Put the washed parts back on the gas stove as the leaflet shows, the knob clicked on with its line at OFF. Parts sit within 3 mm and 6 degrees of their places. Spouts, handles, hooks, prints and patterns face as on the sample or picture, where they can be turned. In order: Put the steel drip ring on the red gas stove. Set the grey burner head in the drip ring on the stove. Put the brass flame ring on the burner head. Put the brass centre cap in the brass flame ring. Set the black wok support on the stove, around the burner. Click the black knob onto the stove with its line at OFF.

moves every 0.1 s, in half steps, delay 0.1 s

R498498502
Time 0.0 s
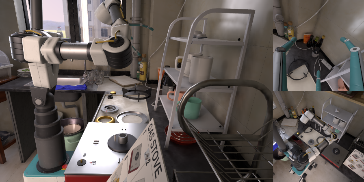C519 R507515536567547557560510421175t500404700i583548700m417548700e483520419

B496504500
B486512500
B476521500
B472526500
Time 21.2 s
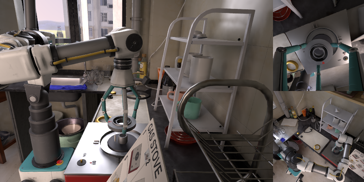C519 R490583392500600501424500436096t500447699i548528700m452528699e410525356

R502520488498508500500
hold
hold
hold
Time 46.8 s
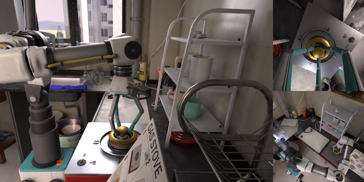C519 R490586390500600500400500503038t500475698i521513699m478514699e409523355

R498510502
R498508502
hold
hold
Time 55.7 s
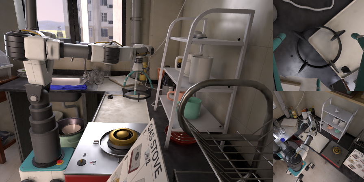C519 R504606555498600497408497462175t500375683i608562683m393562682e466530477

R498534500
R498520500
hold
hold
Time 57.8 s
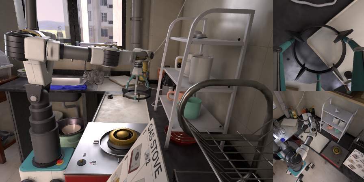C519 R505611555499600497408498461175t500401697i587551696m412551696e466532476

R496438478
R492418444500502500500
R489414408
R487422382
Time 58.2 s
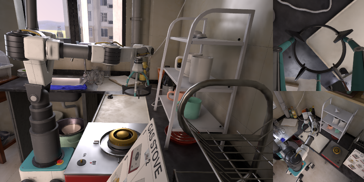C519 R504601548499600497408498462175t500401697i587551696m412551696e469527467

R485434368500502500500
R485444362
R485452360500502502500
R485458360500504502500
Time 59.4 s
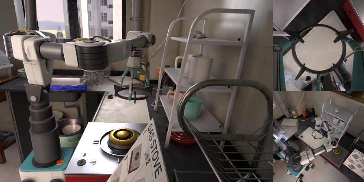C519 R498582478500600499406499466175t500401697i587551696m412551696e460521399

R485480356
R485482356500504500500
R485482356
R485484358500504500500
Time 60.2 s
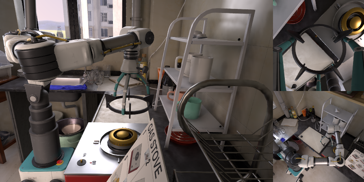C519 R494579429500600500405500470175t500401697i587551696m413551696e432520368

R485500356498504500500e410500443
R485504356e414502451
R485512362e420504459
R485522368498502500500e426504464
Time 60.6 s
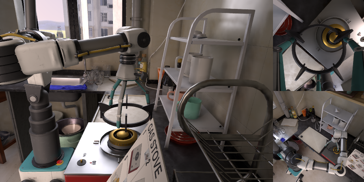C519 R492580405500600500404500471175t500401697i587551696m413551696e418520359

R487532392
R492538424
R494530458i456475509m544476509
R496516482
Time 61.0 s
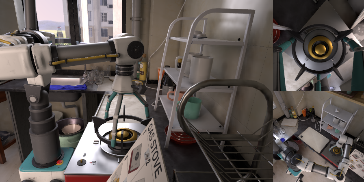C519 R491587390500600499404499472175t500401697i587551696m413551696e410521355

hold
hold
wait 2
R498494504
R498494506
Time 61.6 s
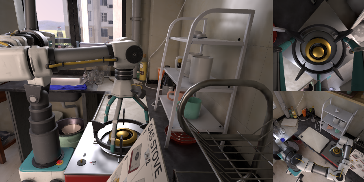C519 R491588389500600499404500472175t500401697i587551696m413551696e409521355

R498494508502500500500
hold
hold
hold
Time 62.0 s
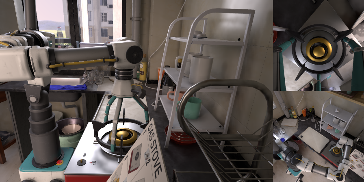C519 R491588390500600500404500472175t500401697i587551696m413551696e409521355

hold
R498498502500502498500
R498506502
R498514502
R498520504
R498520504
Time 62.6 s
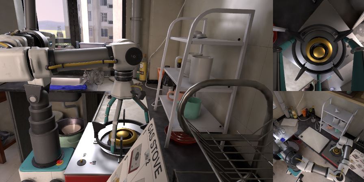C519 R491590390500600500404500473175t500401697i587551696m413551696e409522355

R498516504
R498510502
R498506502
hold
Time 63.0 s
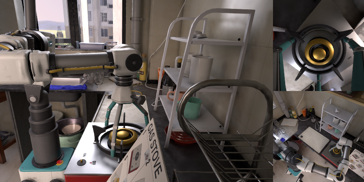C519 R491594390500600500404500473175t500402697i587552696m412551696e409523355

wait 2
R498498502t500515504i478488507m522488507
Rt500501500i500500501m500500501
Rt500499500i501500499m499500499
Rt500499500i501500499m499500499
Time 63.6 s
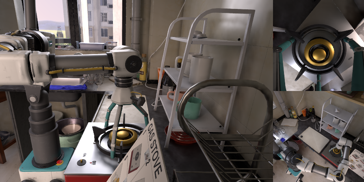C519 R491594390500600500404500473175t500401696i589553695m411553695e409523355

Rt500498501i501500499m499500499
Rt500498500i502501498m498501498
Rt500491496i508504493m492504494
Rt500491495i508504494
Rt500495497m496502497
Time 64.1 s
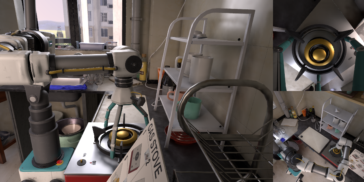C519 R491594390500600500404500473175t500393694i594555690m405555691e409523355

Rt500500499i501500500m500500501
R498484502t500502500i498498502m502499502
R498460502i497498503m503498503
R496426504500502498500i497498503m503498502
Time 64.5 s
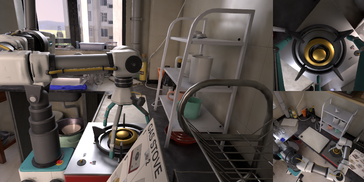C519 R491593390500600500404500473175t500391692i596556689m404556691e409522355

R494394510498502496500
R488388532496504494500
R480404570496506490500
R473432604494508484500
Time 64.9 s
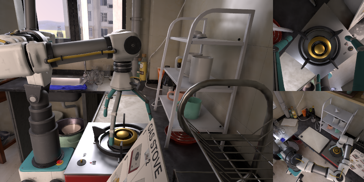C519 R491578393503600499403503474175t500392692i594554692m406554692e409520355

R467456626494512478500e508486502
R461474634496514472500t500505504i496497504m504497504
R459486638500516470500t500510507i491495507m509495507
R459494638504518470500t500512507i489494507m511494507
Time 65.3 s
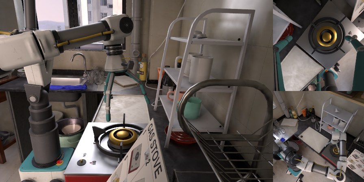C519 R486571412516599495403515481175t500395695i592553694m408553694e412517357

R461500638510518470500t500513504i488493504m512493504
R461504636514518470500t500513501i489493501m511493501
R459506636518518468500t500511500i490494500m510494500
R461508636522518470500t500510500i490494500m510495500e552500528
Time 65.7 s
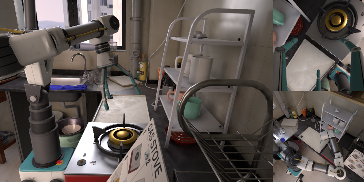C519 R481571435533594497406533491162t500413700i576544700m424543700e420518360

R461510636526516474500t500511500i489494500m510495500
R463512636528516480500t500511500i490494500m510495500
R463514634530514488500t500510500i490494500m510494500
R465516634532514496500t500511500i489494500m510494500
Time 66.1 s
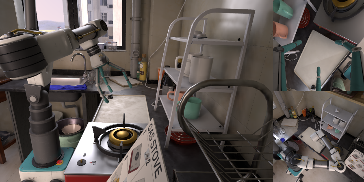C519 R477573458547588505412547506132t500427700i562536699m437537700e433518369

R467516634530514506500t500510500i489494500m510494500e584516573
R469518634526514514500t500510500i489494500m510494500e589516585
R471520634522514522500t500511500i489494500m510494500
R473520634518516528500t500511500i490494500m510494500
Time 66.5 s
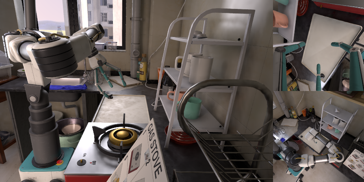C519 R471576480545588516411542520102t500441700i548528699m450529700e450521384

R473522634512516532500t500511500i490494500m510494500
R473524636506518534500t500511500i490494500m510494500
R473526636502518534500t500512500i490494500m510494500e567524644
R473530638498518534500t500512500i490494500m511494500e557522648
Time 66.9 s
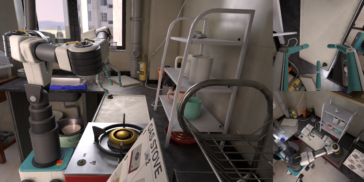C519 R467580502530594518408523531071t500456700i535520699m463521700e464525407

R473534636494518532500t500513500i490494500m511494500
R473538634490518530500t500513500i489494500m511494500
R473542634486518528500t500503499i498499499m502499499
R475548628484516524500t500510497i488493497m512493497
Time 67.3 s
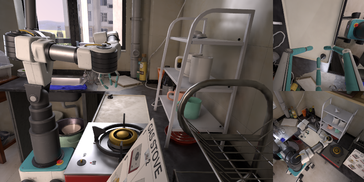C519 R462586524513598512409508541040t500473700i522513700m477513700e470529434

R477556616484514520500t500504500i498499500m502499500
R481560594488510514500i498499501m502498501
R486556564490508510500t500504499i495497499m506497499
R490540536t500516494i479488492m522487492
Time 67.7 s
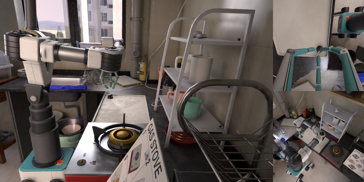C519 R457596542502600502412501547031t500478700i518511699m481511699e470534455

R494524516t500500501i502501501m499501501
hold
R498502502500500500500t500491503m488507504
hold
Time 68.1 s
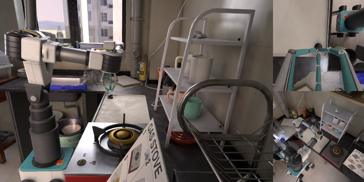C519 R457600545501600500413500548027t500480700i517510699m483510699e470535457

hold
R498510502
R496524502
R496540502
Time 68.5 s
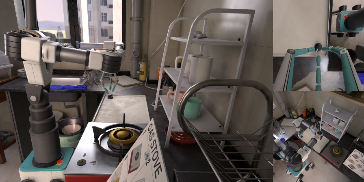C519 R457601545500600500413500548030t500478699i519511700m482511699e470536457

R496548500
R496544500
R496532502
R498518502
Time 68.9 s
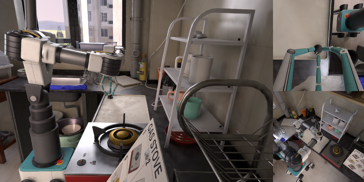C519 R456608545500600500413500548030t500478699i519511700m482511699e469540457

hold
R498502500
hold
Rt500505500i495497500m505497500
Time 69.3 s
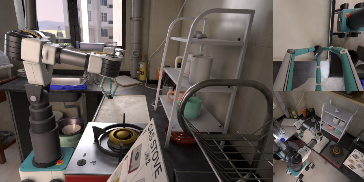C519 R456610545500600500413500548030t500478699i519511700m482511699e469541457

Rt500511500i490494500m510494500
Rt500503500i498499500m502499500
Rt500506498i491495497m509495497
R498500502t500506497i490494495m508495496
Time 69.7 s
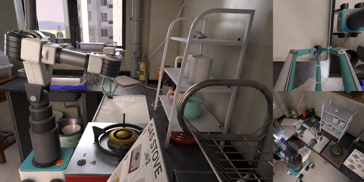C519 R456610545500600500413500548017t500485699i513507699m488507699e469541457

Rt500509497i489493496m511493496
Rt500510497
Ri491493497m509493497
R498486502t500512496i491492496m508492496
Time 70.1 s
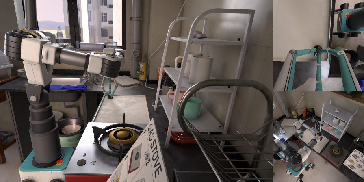C519 R456610545500600500413500548008t500486699i506506697m494506697e469541457

R498466500t500513496i491491496m508491496
R498444482500502500500t500514495i490491495m509491495
R500426450500504500500t500515495i488490494m512490494
R501422416500508500500t500516495i487490494m513490494
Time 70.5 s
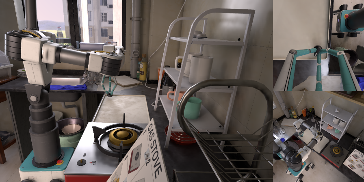C519 R456603542500600500413500549007t500486698i505506697m495506697e470537454

R501426390498510500500t500517494i486489493m514489493
R501438378498514502500i485488492m515488492
R501446370498516502500t500518493i484487491m516487491
R501452368498520502500t500519493i482486491m518486491
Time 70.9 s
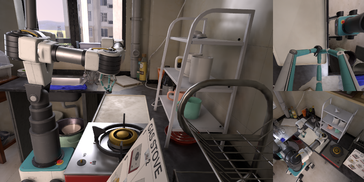C519 R457592523500600500417500555006t500486698i504506697m495506697e470532436

R499458366498522500500t500520492i481486490m519486490e479454362
R499460366498524500500t500521492i480485489m520485489e469448360
R499462366498526500500t500522491i479484488m521484488e457456358
R499464366498526502500t500523491i478483488m522484488e445474358
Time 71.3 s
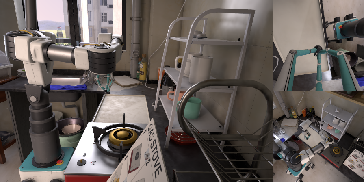C519 R457586500500600500425500566006t500487698i504506697m496506697e466525413

R501468366498526502500t500524491i477483487m523483487
R501470366498526500500t500525490i475482486m525482486
R501470364498526500500t500526489i474481485m526481485
R499472364498526500500t500527489i473480484m527481484
